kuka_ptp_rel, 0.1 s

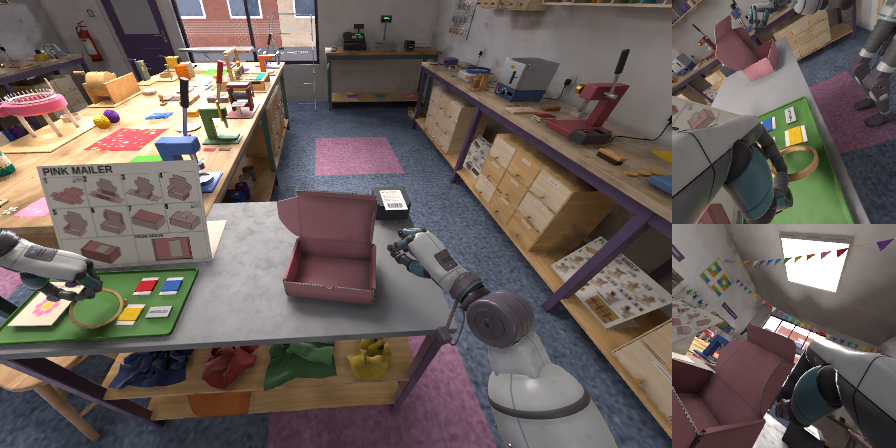R joints 14 23 -1 132 48 -33 -18, 617 -147 139, 68 40 -62, 54 30 78, 0, tips 20 47 154, 25 63 155, 9 54 93. L joints 60 89 -53 93 116 -66 -77, 529 617 66, -5 16 -99, -31 93 17, 0, tips 24 -47 132, 28 -65 136, 9 -55 80. Torso joints 482. Base. Head 0 42. Camera 198 0 602, 74 0 -67, 0 -100 0

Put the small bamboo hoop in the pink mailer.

R: GRIP(0.5)
L: PTP_REL {A1 0.55, A2 -0.50, A3 0.53, A4 0.79, A5 -1.86, A6 -1.22, A7 2.21}
